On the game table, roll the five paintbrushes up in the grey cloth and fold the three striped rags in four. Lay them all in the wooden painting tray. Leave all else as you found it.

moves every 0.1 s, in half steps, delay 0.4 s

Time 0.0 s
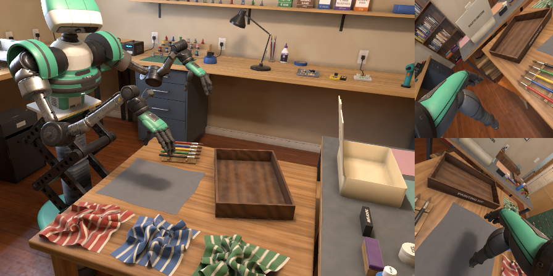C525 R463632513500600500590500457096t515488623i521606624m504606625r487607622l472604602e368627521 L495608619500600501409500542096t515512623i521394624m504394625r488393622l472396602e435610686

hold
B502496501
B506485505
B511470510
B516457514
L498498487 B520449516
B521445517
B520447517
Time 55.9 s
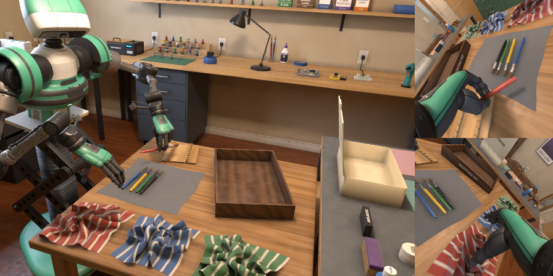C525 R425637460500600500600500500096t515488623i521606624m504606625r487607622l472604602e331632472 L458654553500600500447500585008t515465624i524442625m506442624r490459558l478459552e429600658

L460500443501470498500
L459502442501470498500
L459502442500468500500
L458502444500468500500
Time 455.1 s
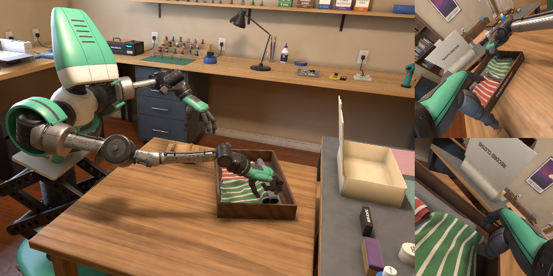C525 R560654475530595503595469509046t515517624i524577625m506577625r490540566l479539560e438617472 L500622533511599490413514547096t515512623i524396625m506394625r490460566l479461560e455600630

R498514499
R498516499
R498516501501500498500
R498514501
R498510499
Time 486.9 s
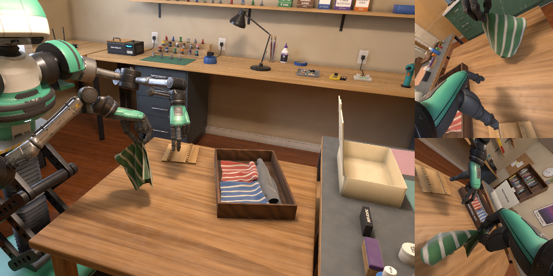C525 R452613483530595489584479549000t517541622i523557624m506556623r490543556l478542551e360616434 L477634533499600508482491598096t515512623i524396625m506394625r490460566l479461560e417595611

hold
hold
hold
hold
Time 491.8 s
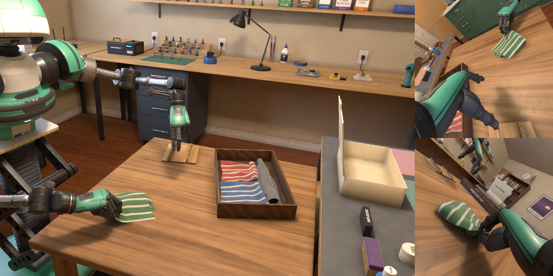C525 R435661448547586519575450543000t517541622i523557625m506556623r490543556l478542551e313622417 L477634533499600508482491598096t515512623i524396625m506394625r490460566l479461560e417595611

hold
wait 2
L497502489502504501500
L494504477502508499500
L489506466502510499500
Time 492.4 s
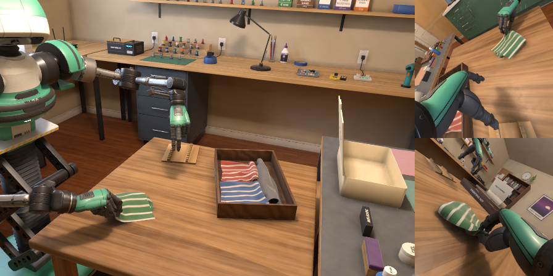C525 R435661449547586519575450543000t517541622i523557625m506556623r490543556l478542551e313622417 L477634533499600508482491598096t515512623i524396625m506394625r490460566l479461560e417595611

L487506459501512498500
L485506450501516496500
L485508444503518497500e520504460
L482510439503518497500
L482510439503518497500
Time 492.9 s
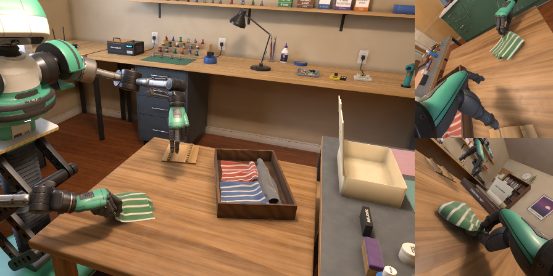C525 R435661449547586519575450543000t517541622i523557625m506556623r490543556l478542551e313622417 L476635529499600510487490599096t515512623i524396625m506394625r490460566l479461560e419597608

L481514438503520497500
L482516441503518497500
L482520441504518495500
L483526445504516495500
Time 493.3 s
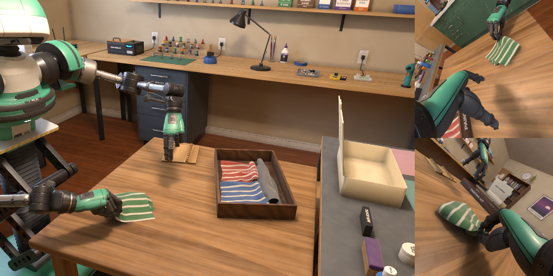C525 R435661449547586519575450543000t517541622i523557625m506556623r490543556l478542551e313623417 L473637517503599511498489599096t515512623i524396625m506394625r490460566l479461560e423598600

L482530449501514496500
L484534456501512496500
L485532460501512496500
L487530465501510496500
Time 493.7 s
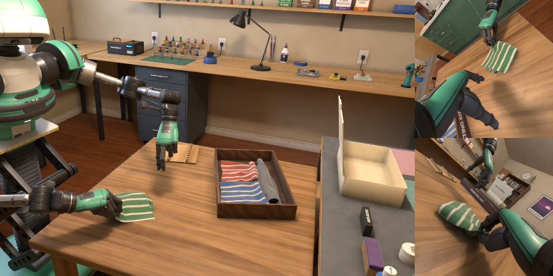C525 R435661449547586519575450543000t517541622i523557625m506556623r490543556l478542551e313623417 L469641505507599514512486598096t515512623i524396625m506394625r490460566l479461560e426600589

L490528470501508498500
L492528477501506498500
L494528486501504498500
L496524493
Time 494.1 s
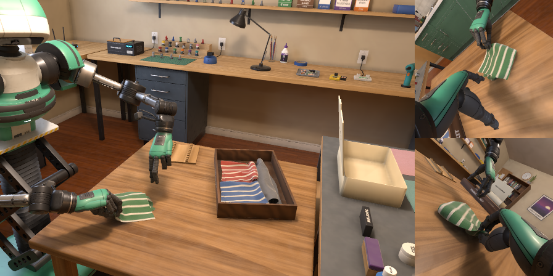C525 R435661449547586519575450543000t517541622i523557625m506556623r490543556l478542551e313623417 L466648495511598514521484596096t515512623i524396625m506394625r490460566l479461560e426603581

L499520498
L500514500
L500508500
hold
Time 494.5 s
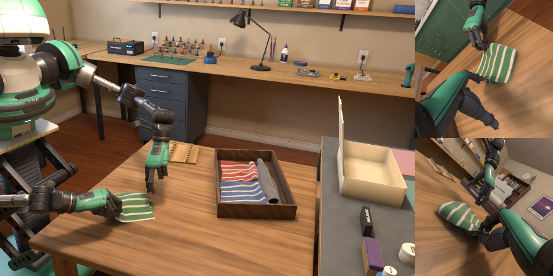C525 R435661449547586519575450543000t517541622i523557625m506556623r490543556l478542551e313623417 L465654490513598515525483595096t515512623i524396625m506394625r490460566l479461560e426605576

hold
hold
L500506500
L502512501
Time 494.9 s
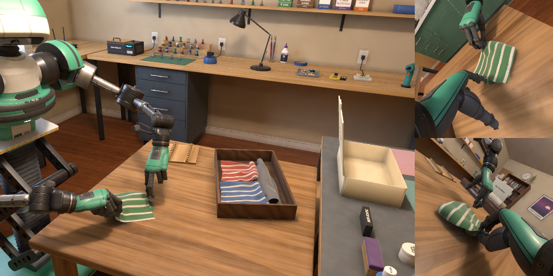C525 R435661449547586519575450543000t517541622i523557625m506556623r490543556l478542551e313623417 L464657489513598515525483595096t515512623i524396625m506394625r490460566l479461560e425606576

L502516499
L502516499
L502516499
L502514499
L500514500
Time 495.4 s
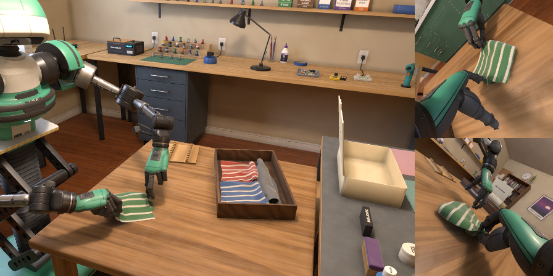C525 R435661449547586519575450543000t517541622i523557625m506556623r490543556l478542551e313623417 L465658489513598515525483595096t515512623i524396625m506394625r490460566l479461560e425607575

L500512500
L500510500
L498506499
hold
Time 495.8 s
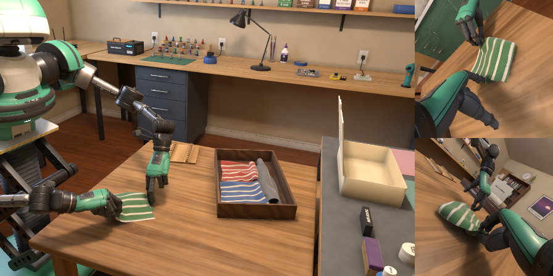C525 R435661449547586519575450543000t517541622i523557625m506556623r490543556l478542551e313623417 L465661489513598515525482595096t515512623i524396625m506394625r490460566l479461560e424608574

hold
hold
L500502500
L500504500
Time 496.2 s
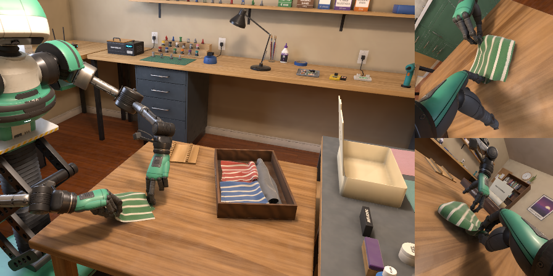C525 R435661449547586519575450543000t517541622i523557625m506556623r490543556l478542551e313623417 L465664489513598515525482595096t515512623i524396625m506394625r490460566l479461560e424609574

hold
Li500497499
L500502500
Li500497499m500499500
Li500498499
hold
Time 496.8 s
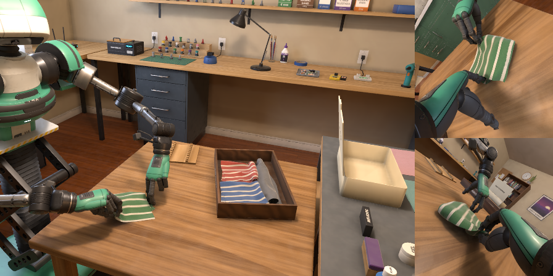C525 R435661449547586519575450543000t517541622i523557625m506556623r490543556l478542551e313623417 L465664489513598514525483595096t515512623i524396625m506394625r490460566l479461560e424609574

R499494502498502499500
R499484504496504501500
R500472506494506505500
R499464510494508507500
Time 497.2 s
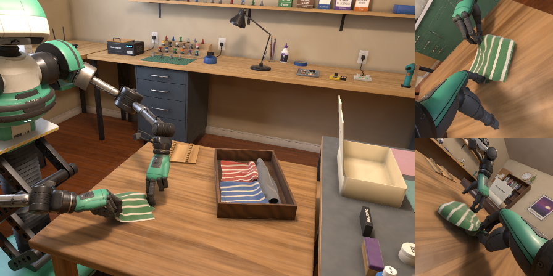C525 R435661449547586519575450543000t517541622i523557625m506556623r490543556l478542551e313623417 L465664489513598514525483595096t515512623i524394624m506394625r490460566l479461560e424609574

R499460512492508506500 Li500496499
R497460512493508504500
R499458512493510504500 Lm501498499
R499460512492510506500
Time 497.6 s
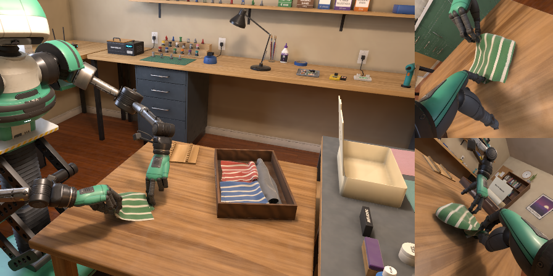C525 R435657449546588515577453542000t517541622i523557625m506556623r490543556l478542551e313621416 L465664489513598514525483595096t515512623i523395625m506394625r490460566l479461560e424609574

R500460513492510506500 Li500501501
R500460513492510506500 Li500502501
R500458513492510506500
R499458512492510506500 Li500502501
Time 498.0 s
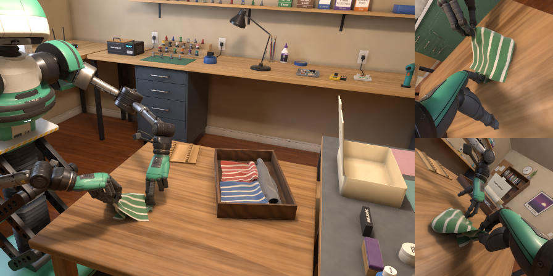C525 R434649452543590507582458539000t517541622i523557625m506556623r490543556l478542551e313622416 L465665489513598514525483595096t515512623i524392623m506394625r490460566l479461560e424609574

R500460515494510507500 Lm500500501
R500460515494510507500
R500460515494508507500 Li500503501
R499464512494508507500 Lm499501500
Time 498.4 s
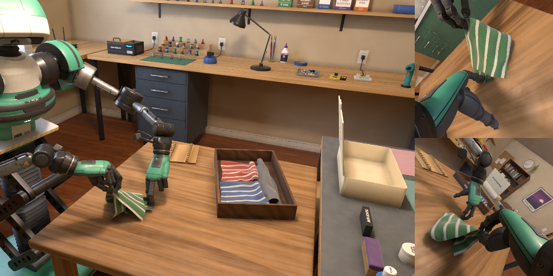C525 R434640454540592498586464535000t517541622i523557625m506556623r490543556l478542551e317624418 L465665489513598514525483595096t515512623i523393624m507393625r490460566l479461560e424609574

R499470510494506505500 Li501500500
R500476508494506505500 Li500499499
R500486506
Li500499500m499502501
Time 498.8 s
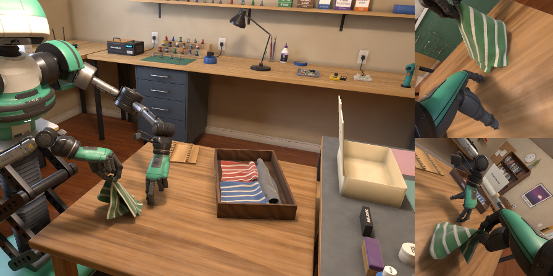C525 R434632456535593492590469531000t516541622i523557624m506556623r490543556l478542551e323625420 L465664489513598514525483595096t515512623i524395625m507392625r490460566l479461560e424609574

Li500499500
hold
hold
hold
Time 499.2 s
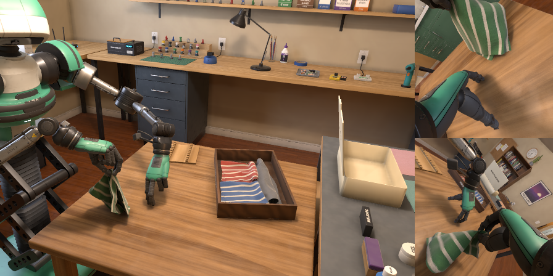C525 R434628458532594488592472528000t516541622i523557624m506556623r490543556l478542551e328624420 L465665489513598514525483595096t515512623i524395624m506393625r490460566l479461560e424609574

hold
hold
Lm500502500
hold
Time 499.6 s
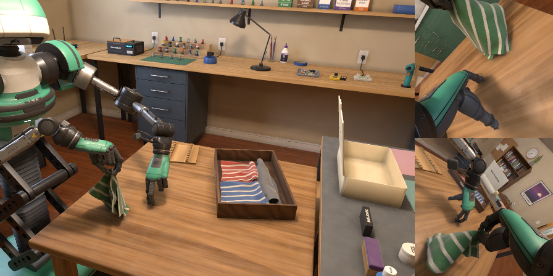C525 R434628458532594488592472528000t516541622i523557624m506556623r490543556l478542551e328624421 L465664489513598514525483595096t515512623i524397625m506393625r490460566l479461560e424609574

hold
hold
Lm500502501
R502496501500502500500 L500496500
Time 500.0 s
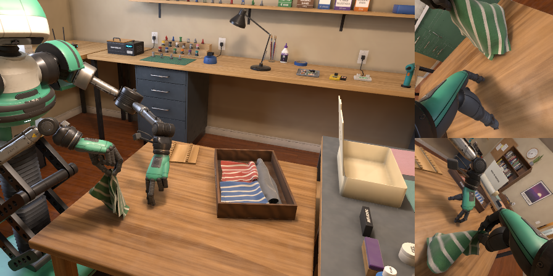C525 R434628458532594488592472528000t516541622i523557624m506556623r490543556l478542551e328624420 L465664489513598514525483595096t515512623i524397625m506393625r490460566l479461560e424609574

R504488501500504500500 L501486502
R507476504498506501500 L503474505
R510464507498510501500 L504460509m500499500
R518458511496514501500m500496499 L506454516499496502500e508480521
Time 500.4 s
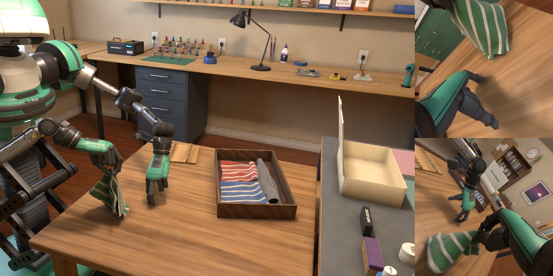C525 R434628458532594488592472528000t516541622i523557624m506556623r490543556l478542551e328624421 L465665489513598514525483595096t515512623i524397625m506393625r490460566l479461560e424609574

R524460519495518503500 L512456531498490501500
R526466524495518503500 L519464543497486503500m500499499
R521476521496514501500 L521470550497484503500
R516484515496510499500i499493498 L521472550497482503500
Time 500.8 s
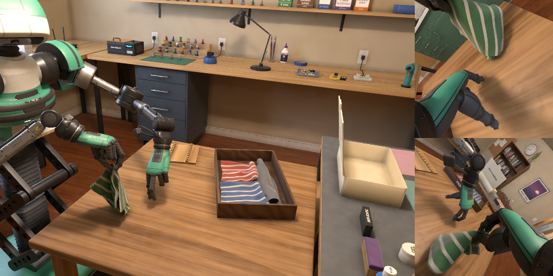C525 R435624458531594485593473524000t516541622i523557624m506556623r490543556l478542551e333624422 L466660490513598515525483595096t515512623i524397625m506395626r490460566l479461560e424607575

R513488512496508499500 L519472549497482503500
R513486512496508499500t500510497 L519472549496482505500
R513488512498508501500 L521472550497482503500
R518484518498510501500m500496498e535484514 L522474552497482503500
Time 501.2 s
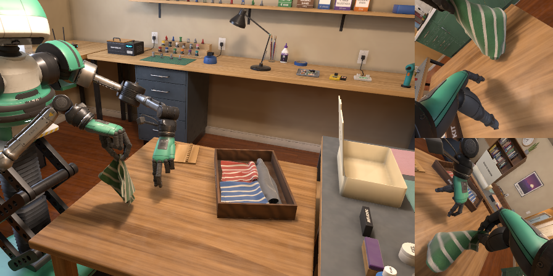C525 R440617462527594479596475513000t516541622i523556624m506555624r490543556l478542551e345622426 L469651499510599513515485598096t515512623i524397625m506394625r490460566l479461560e425604583

R526480524496516501500 L520474552497484503500
R533478530496518501500t500511496i498493498m500495498 L520476552497484503500
R537482536495518503500 L520478552497484503500
R537486536495518503500e558462531 L520478554497484503500
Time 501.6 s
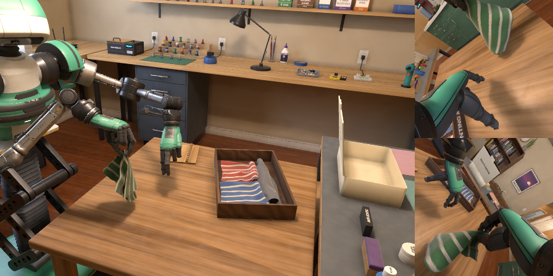C525 R443614465526593475597475508000t516541623i524556625m506555624r490543556l478542551e351621430 L473645509506599512502488599096t515512623i524397625m506394625r490460566l479461560e424602592

R534488533495516503500i499492497e550458523 L520480554497484503500
R530490527496514501500e541466524 L518482553497484503500
R526494526498512501500 L517482551499486502500
R522494525498512501500t501512496m500495498 L516482546499488502500
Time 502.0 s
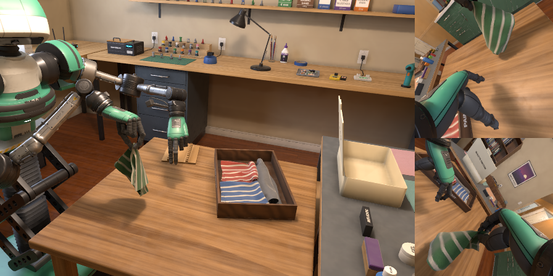C525 R450611471521593469597477496000t516541623i523556625m506555624r490543556l478542551e362617437 L477640520502600510491491599096t515512623i524397625m506394625r490460566l479461560e422600600

R520494523498510501500 L514486537498490501500
R516496517498508501500 L510490530498492501500
R513498512 L508492523499492502500
R508498507500502500500 L506492516
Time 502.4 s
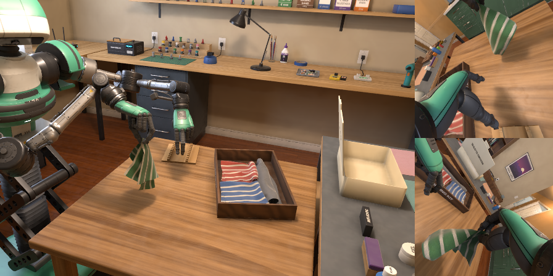C525 R456609477516592465597478487000t516540623i524555625m506555624r490543556l478542551e371609443 L481637531500600508480492598096t515512623i524397625m506394625r490460566l479461560e419597607

R503498503
hold
hold
hold
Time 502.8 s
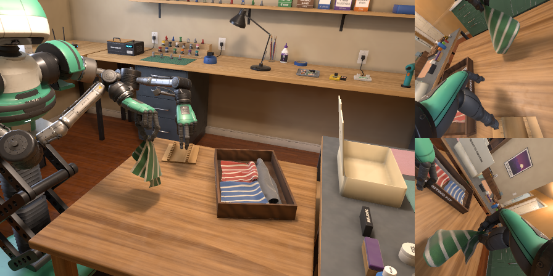C525 R459608480513592463596479482000t516541623i524555625m506555624r490543556l478542551e375607448 L483635537498600507475493597096t515512623i524397625m506394625r490460566l479461560e417596611

hold
hold
hold
hold
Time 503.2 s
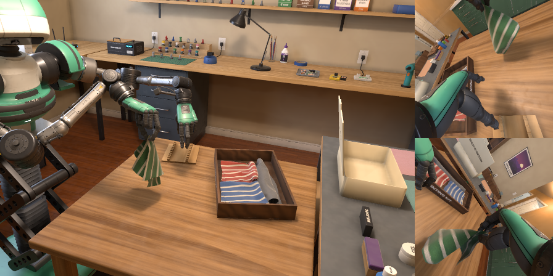C525 R459608480513592463596479482000t516541623i524555625m506555624r490543556l478542551e375606449 L483634538498600507474493596096t515512623i524397625m506394625r490460566l479461560e417595611

Ri499496499
Ri499503500
Ri499503500
Ri499503500
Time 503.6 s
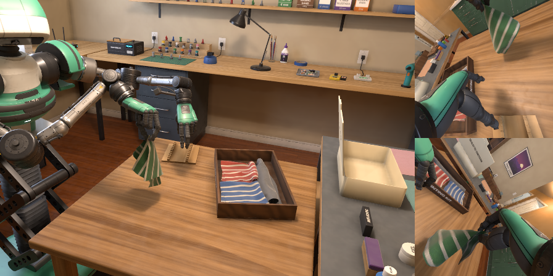C525 R459608480513592463596479482000t516541623i524555625m506555624r490543556l478542551e375606449 L483634538498600507474493596096t515512623i524397625m506394625r490460566l479461560e417595611

Ri499503500
Ri499503500
Ri499503500
Ri499503500
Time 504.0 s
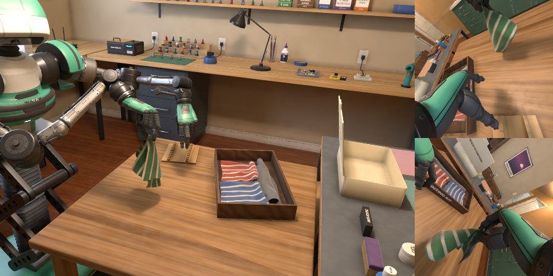C525 R459608480513592463596479482000t516542623i523560626m506555624r490543556l478542551e375606449 L483634538498600507474493596096t515512623i524397625m506394625r490460566l479461560e417595611

Ri499503500
hold
hold
Ri500500499
